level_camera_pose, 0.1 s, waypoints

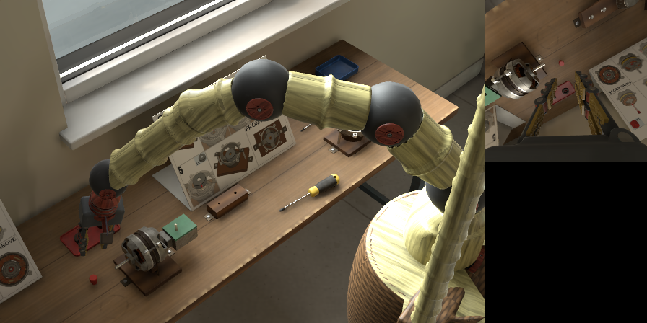R -356 1301 1016, -28 95 13, -92 -23 -30, 38. Base. Camera 1493, 0 71 70, 100 0 0
R411825504472595513408477470038 B500500500

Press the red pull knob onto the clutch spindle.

R406833506474595518418488443038
